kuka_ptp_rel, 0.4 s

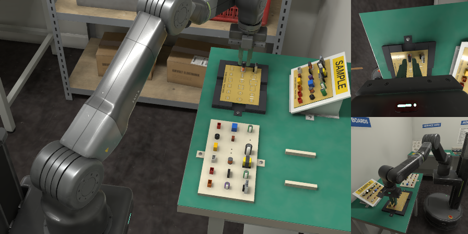R joints -64 65 35 0 80 -24, 433 615 44, 0 0 -100, 100 -4 0, 14. Torso joints 381. Base. Camera 374 -618 960, -9 72 -69, 99 14 1

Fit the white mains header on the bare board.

PTP_REL {A1 2.32, A2 -12.05, A3 22.29, A4 -0.01, A5 -10.31, A6 -2.26}
GRIP(17.9)
